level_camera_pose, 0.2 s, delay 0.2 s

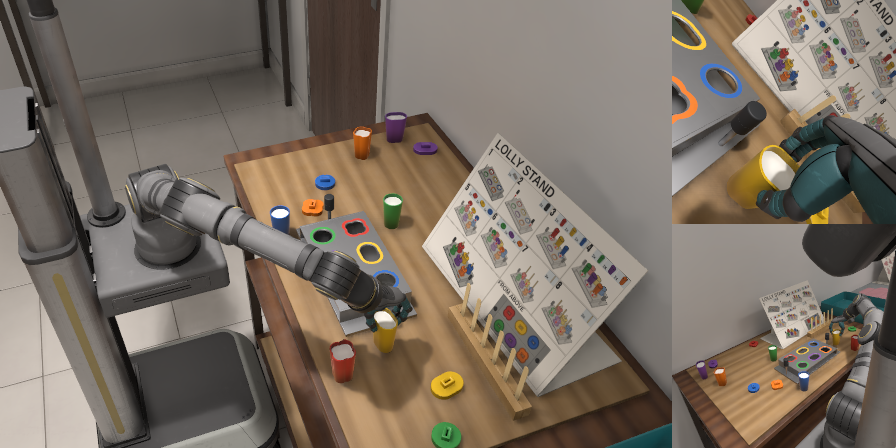R 86 958 787, 0 100 0, 90 0 44, 31, tips 12 17 104, 20 60 105, 6 61 105. Base. Camera 1046, 0 67 74, 100 0 0
R522740447500600500590500544031t500500500i500500500m500500500 B500500500

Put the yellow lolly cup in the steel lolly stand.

R511723458500600500591499541016t501514497i499491499m499492498
